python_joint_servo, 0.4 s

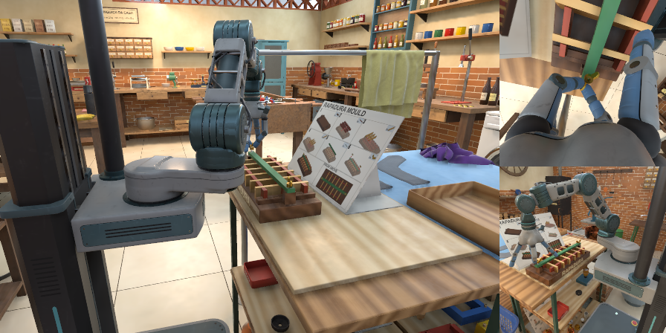R joints 22 -89 34 79 2 68 -87, 393 352 910, 0 -2 -100, -89 46 -1, 0, tips 0 -9 157, 109 0 150, 0 9 157, -99 0 156. Torso joints 543. Base. Camera 123 -736 1187, 22 92 -31, 97 -23 -1
arm.servo_j([0.379, -1.553, 0.601, 1.372, 0.033, 1.188, -1.514])
arm.gripper.move(0.000)
arm.move_thumb(0.000, -0.009, 0.157)
arm.move_index(0.109, 0.000, 0.150)
arm.move_middle(0.000, 0.009, 0.157)
arm.move_ring(-0.099, 0.000, 0.156)
torso.move(0.543)
base.move(0.000, 0.000, 0.000)

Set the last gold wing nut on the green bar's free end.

arm.servo_j([0.380, -1.555, 0.607, 1.379, 0.033, 1.175, -1.513])
arm.move_thumb(0.000, -0.002, 0.153)
arm.move_middle(0.000, -0.004, 0.150)
